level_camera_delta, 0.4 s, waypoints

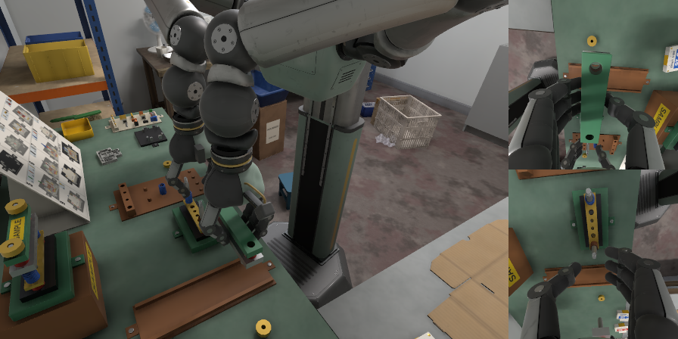R -125 427 530, 0 100 0, 88 0 48, 36, tips 0 -28 145, 23 26 147, 0 26 147, -23 26 146. L -30 397 368, 1 100 0, -87 0 -49, 25, tips 0 21 144, 23 -22 146, 0 -22 146, -23 -22 146. Base. Camera 600, 0 58 81, 100 0 0

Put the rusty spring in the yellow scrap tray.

R504581500500500500501t500501500i500498500m500498500r500500500 L500497501500500500485t500466482i500523491m500523491r500523490 B500500500
